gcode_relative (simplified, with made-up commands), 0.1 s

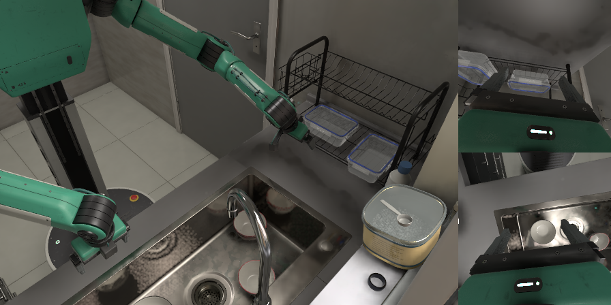R 650 -129 175, -29 -3 -96, -9 100 -1, 110. L 647 580 141, -6 56 -83, -100 -7 2, 110. Camera 1232 -196 963, -57 46 -68, 64 76 -2

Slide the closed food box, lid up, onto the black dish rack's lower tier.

M2
